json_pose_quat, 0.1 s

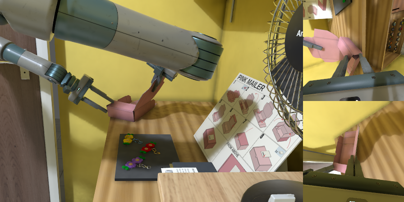R 763 -256 150, 40 45 -80, 4 -88 -48, 2. L 682 -70 56, 50 -66 -56, -34 45 -83, 44. Base. Camera -208 -675 416, 88 38 -30, 41 -91 5
{"right": {"position": [0.763, -0.256, 0.150], "rotation": [0.246, -0.948, 0.032, -0.201], "gripper": 0.002}, "left": {"position": [0.682, -0.070, 0.056], "rotation": [0.151, -0.282, 0.838, -0.442], "gripper": 0.044}, "base": [0.000, 0.000, 0.000]}

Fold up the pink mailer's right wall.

{"right": {"position": [0.763, -0.256, 0.146], "rotation": [0.242, -0.948, 0.027, -0.204], "gripper": 0.000}, "left": {"position": [0.687, -0.070, 0.052], "rotation": [0.148, -0.279, 0.837, -0.447]}}
